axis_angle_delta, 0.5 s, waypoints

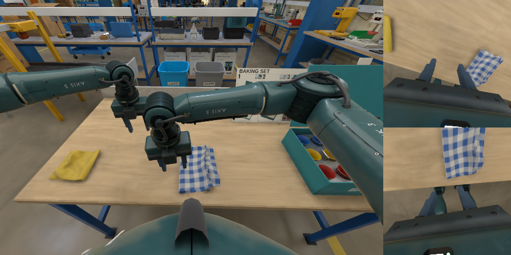R 352 54 176, 2 -5 -100, 13 -99 5, 51. L 509 200 186, 0 -1 -100, 15 -99 1, 52. Base. Head 0 43. Camera 112 1 557, 73 0 -68, 0 -100 0

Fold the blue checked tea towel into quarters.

right position: 1.6 -2.3 -9.6; rotation: 0.06 0.04 -1.00 8.4
left position: 2.8 -16.8 -10.6; rotation: -0.30 -0.03 -0.95 8.7
base: 0.0 0.0 0.0
head: 0.1 0.0
